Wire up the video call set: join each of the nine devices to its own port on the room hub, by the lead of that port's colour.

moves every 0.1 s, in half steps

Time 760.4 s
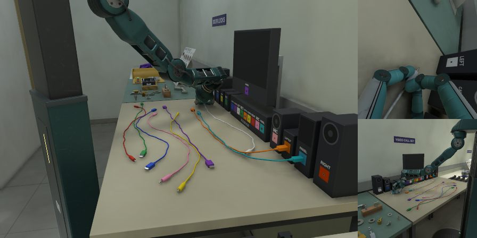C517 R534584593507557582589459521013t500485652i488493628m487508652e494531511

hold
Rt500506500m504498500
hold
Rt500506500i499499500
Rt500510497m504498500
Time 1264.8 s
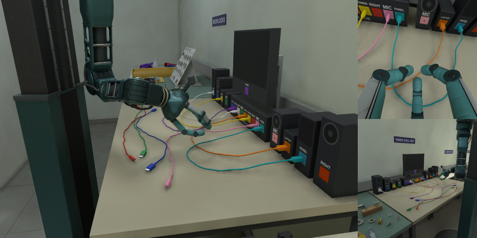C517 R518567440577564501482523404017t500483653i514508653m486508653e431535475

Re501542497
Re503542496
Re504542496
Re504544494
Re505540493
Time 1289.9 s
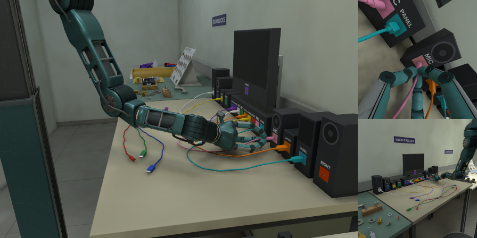C517 R563578439598517511518450415002t500490653i509505653m493504652e453546448

R517502503t500503498m504498498
R519502502t500505497m505497497
R519504502t500508496m507496496
R517506503t500510495m510495494
R515504504t500513494m511493493
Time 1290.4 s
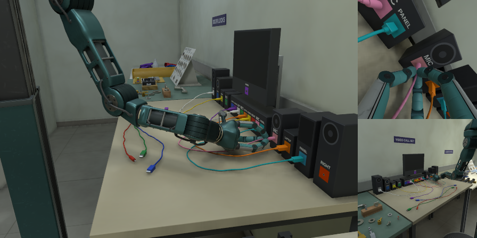C517 R564578439598517511518450415002t500489653i507504652m492505652e454546448

hold
hold
R517506503t500503499m503498499
R520506504t500504498m505497497
Rt500507497m507496496
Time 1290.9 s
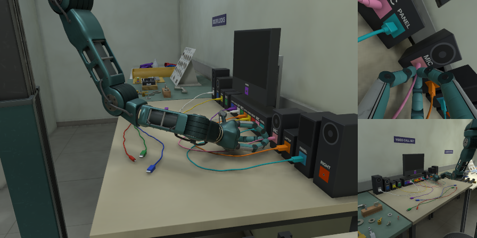C517 R565577439598516511518450415002t500489654i506503651m492505653e455546448

R518506504t500510496m510494495
Rt500512494i497498499m512493493
Rt500515492m514492491
hold
R511506504
R505506502
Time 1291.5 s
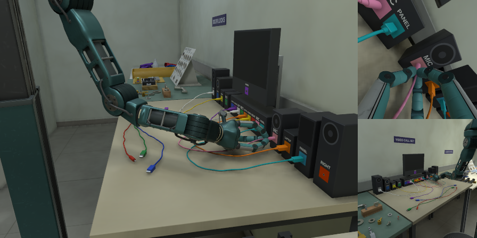C517 R565577439598516511518450415001t500489653i506504651m492504652e455546448

R498506501
R494506501
Rt500503499m503498499
Rt500505498m505497498
R496504502t500507497m507496496
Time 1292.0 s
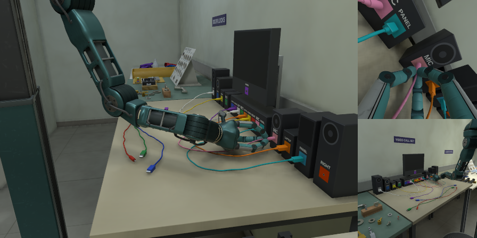C517 R564578439598517511518450415002t500489654i507504652m492505653e454546448

Rt500510495m510494494
Rt500500499i502501500m499501500
Rt500493499i508505500m493504500
Rt500486498i514508499m487508499
Rt500488499i513508499
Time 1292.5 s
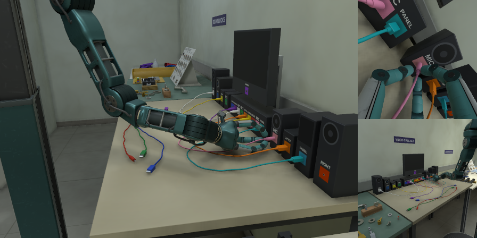C517 R564578439598517511518450415022t500480652i516510652m484509652e453546448

Rt500494500i506504500m494504500
Rt500500501
Ri499499501m501500501
Rt500501500
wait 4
R495490498t500505500i495497500m505497500
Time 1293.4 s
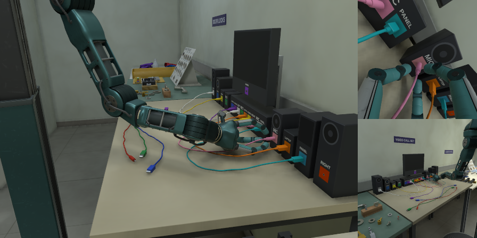C517 R564578439598517511518450415028t500478652i520511653m481511653e453546448

R490476498
R479460497t500502499i497498498m504498498
R470456495503502501500t500508496i489494494m512493494
R463472494510512506500t500501500i499500500m501500500
R462490490517520512500
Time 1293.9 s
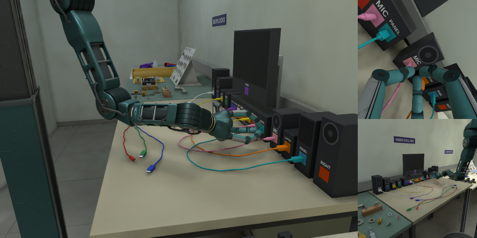C517 R559570438598518510517452414009t500486650i511506649m490506650e447549451

R459502489521526514500
R458502488522526516500
R457502490523528515500
R455500491523528515500
R455502491523528515500
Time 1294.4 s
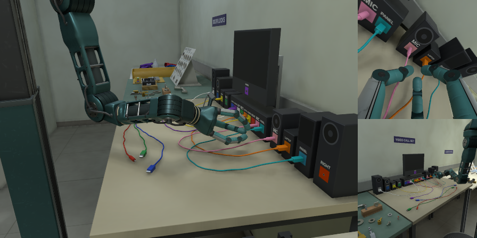C517 R546569435594533490499472404016t500483652i514508652m486508652e435553457

R455500491523528515500
R457502490523528515500
R457502490523528515500
R456504489522528516500
R456502489522528516500
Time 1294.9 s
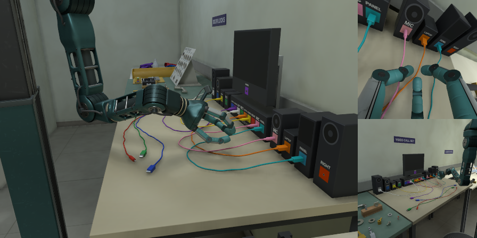C517 R536570432585548477479490403016t500483652i514508652m486508652e427554462

R458502488523528515500
R458502488523528515500
R456502489522528516500
R457502490522528516500
R457502490522528516500
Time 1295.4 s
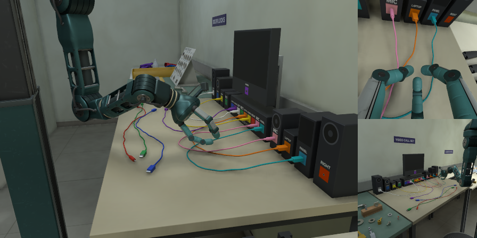C517 R522570428568566468453505412016t500483652i514508652m486508652e423555464

R456502489522530516500
R456502489523530515500
R457502490523528515500
R458504492522528516500
R456504493522528516500
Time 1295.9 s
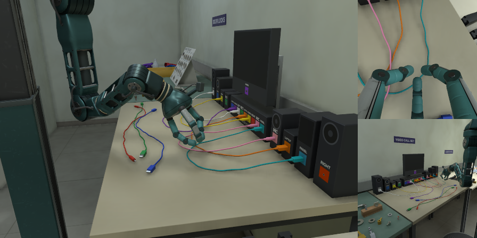C517 R512570426551580468433513427016t500483652i514508652m486508652e421555465

R455504491521530514500
R457506490521530514500
R459508489522528516500
R459508489522528516500
R460512491522530516500
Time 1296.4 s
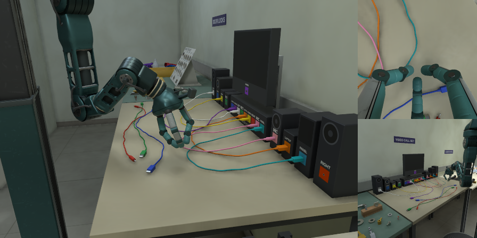C517 R500572423531591474415514450016t500483652i514508652m486508652e422555465

R459514489522530516500
R457516490521530514500
R457518490519530515500
R460520491520528517500
R462522492519526515500
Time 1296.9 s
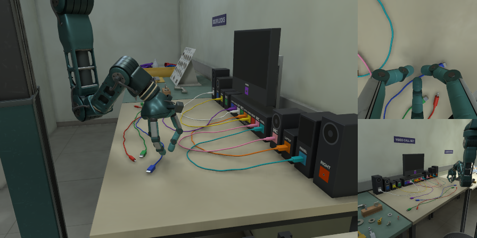C517 R487576421510599488402508480016t500483652i514508652m486508652e423555464

R465520493518524513500
R470518495514522511500
R478512496511516508500
R484510499508510507500
R491506500504506504500
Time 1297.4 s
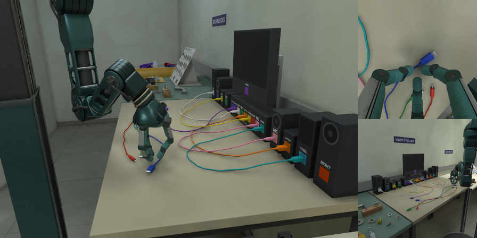C517 R479580420500600499400500497016t500483652i514508652m486508652e423554463

hold
R500502500
hold
Ri507504500
Ri506503499
Ri506504499
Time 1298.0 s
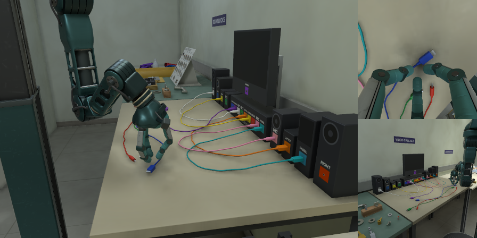C517 R479580420499600500400499498020t500483652i519511651m486508652e423554463

Ri508505500
Ri509505501
Ri509505501
Ri508505501
hold
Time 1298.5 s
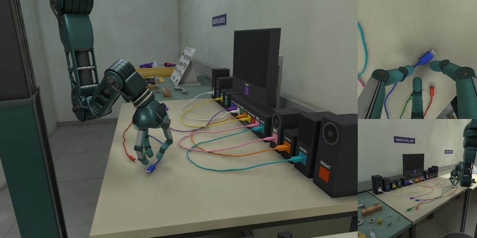C517 R479580420499600500400499498029t500483652i531518652m486508652e423554463

hold
hold
R500504496500494500500
R500504491499488498500
R501506488500484500500
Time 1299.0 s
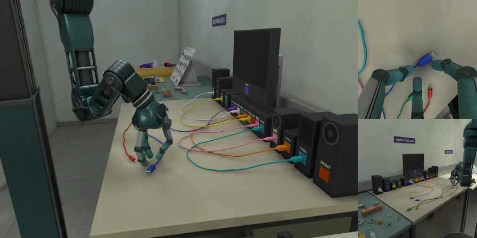C517 R479580419500600499400500494031t500483652i533519653m486508652e424554462

R501506488500482500500
R501506488500484500500
R502504490500486500500
hold
hold
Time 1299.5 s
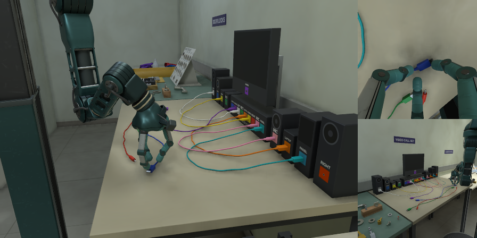C517 R479581417500600500402500481031t500483652i533519653m486508652e426554459

hold
R500508500
R499514498498500501500
R499516498
R500514500
R500512500
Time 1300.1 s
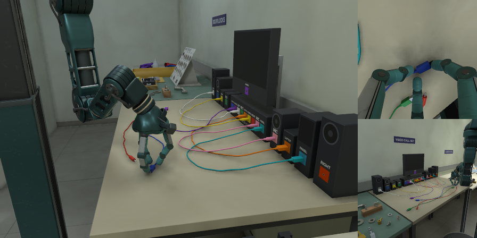C517 R479583416499600499402499481031t500483652i533519653m486508652e425554460

R500508500
R500508500
hold
R501506502
R501504502i500500499
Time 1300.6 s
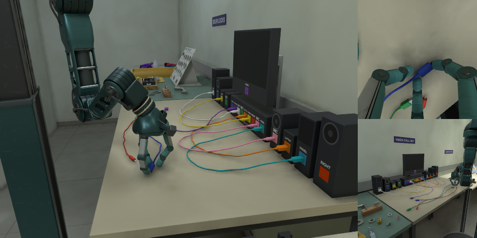C517 R479584416499600498402499481031t500483652i534520653m486508652e425554461

Ri499500499
hold
hold
Rt500507500i499500501m506497500
hold
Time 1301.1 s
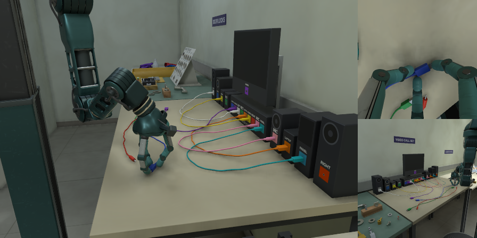C517 R479585416499600499402499481029t500485652i533519652m487508653e425554461

Rt500507500i500500502m506497500
Rt500507500m507496499
Rt500508499i498499501m507496499
Rt500508497i496498499m509495497
Rt500508495i494497498m511494495
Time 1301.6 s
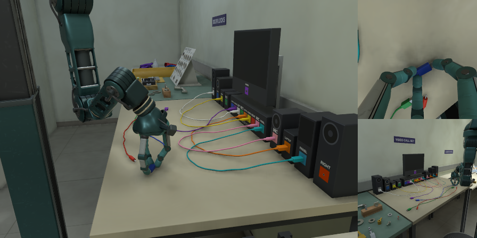C517 R480584417499600498402499481025t500490655i535520654m490506655e425554461

Rt500506494m510494494
R500506500500500500500t500503495i495497498m509495495
R500506500
hold
Rt500500502i501500501m501499498
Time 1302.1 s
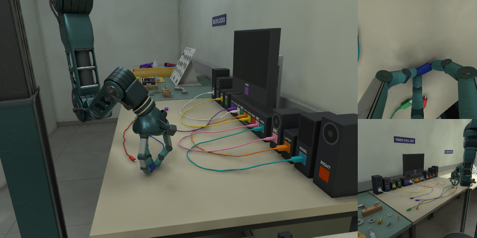C517 R479584416499600498402499481022t500490651i533519652m492505654e425554461

R500504500500500500500t500503502i501501501m500500498
R501504502495500503500t500505501i502501502m500500498
R501504502485500505500t500504501m502499497
R500504504477500507500m504498497
R501504506470500511500t500500499i497498500m506497498
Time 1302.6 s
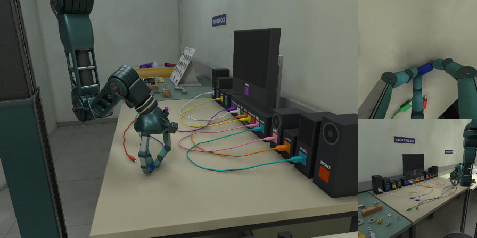C517 R480584416497600491402495481023t500492654i536521654m491505652e423554463

R501504506468500512500
R502504504466500513500
R502504504466500513500t500498499i500500499m499501501
R502504504467500510500t500497499m498501502
R503504505467500510500t500496499m496502503
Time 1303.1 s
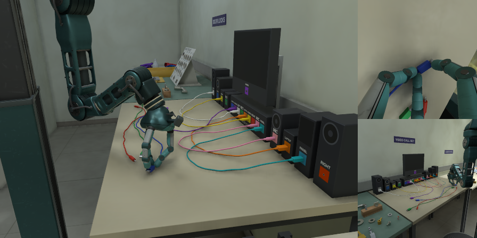C517 R480584417486591460403479486021t500490652i533519653m493504652e418554467

R503504505468500512500t500497499
R501504506468500512500t500500501
R500506504468500512500t500502501m499501500
R502506504468500512500t500503501m500500499
R502506504468500512500t500503501m502499498
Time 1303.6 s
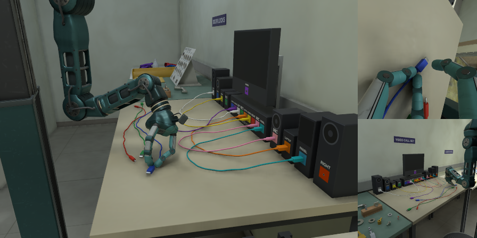C517 R480584418478575438406467493023t500489652i534519653m491505654e414554467

R502506504467500510500
R502506504467500510500t500502500
R502506504471500510500t500501499
R502504504476500510500t500500499m501499500
Rt500499499
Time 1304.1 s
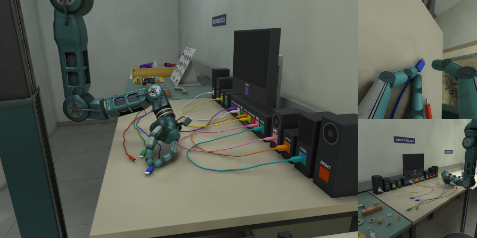C517 R480584418471550418410457505022t500490653i534519653m492505653e415554465

hold
R500502500500500500500
hold
hold
hold
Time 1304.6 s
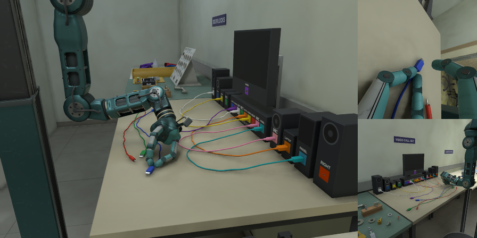C517 R480584418471548417410456506022t500490652i534519653m493504653e415554465

R500492500502500499500t500492500i481489500m491505500
R499482498505500497500t500491500m490506499
R499482498512500496500t500494500m493504500
R499488498519500493500t500499500m498501500
R501490497525500492500t500501500
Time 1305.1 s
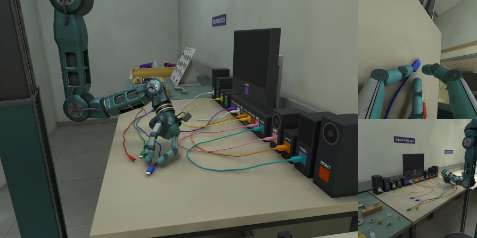C517 R480581418473556422409459502019t500482652i515509653m484509652e415554466

R501490497530502489500
R501488497533502490500
R501490497535500489500
R500492496534500487500
R500494496534500487500
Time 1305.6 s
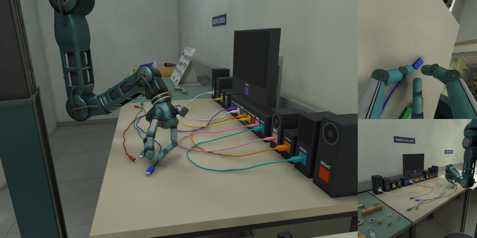C517 R480578418479579442405469492018t500483652i515509653m485509652e418554466

R500496496534500487500
R498498496534500487500
R498500496534500487500
R498500496533500490500
R498504496535500489500
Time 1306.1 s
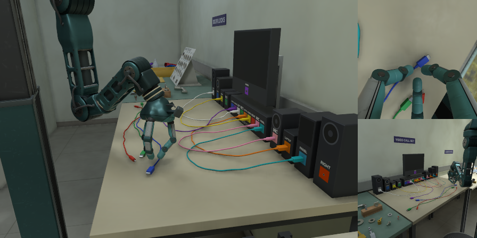C517 R480578418489594469403483484018t500483652i515508653m485509652e423555464

R498506496534500487500
R496506497530500489500
R496506497527500491500
R496508497522500491500
R497508499517500494500
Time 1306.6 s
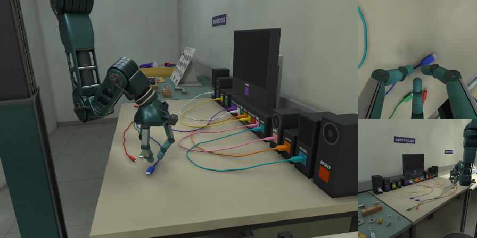C517 R480579418497600493402496482018t500483652i515508653m485509652e426554460

R500510500512500496500
R500512500
R500512500
R500506500
hold
